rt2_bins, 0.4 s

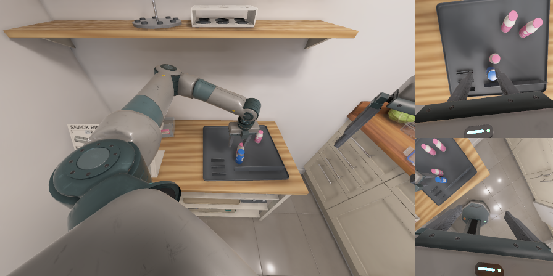R 516 -86 456, 0 0 -100, 0 -100 0, 128. L 568 288 151, 11 13 -99, 76 -65 0, 67. Base. Head 45 47. Camera 113 57 721, 48 48 -73, 71 -71 0

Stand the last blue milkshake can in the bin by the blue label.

0 128 127 128 128 128 128 0 131 119 115 128 128 128 122 128 128 128 128 128
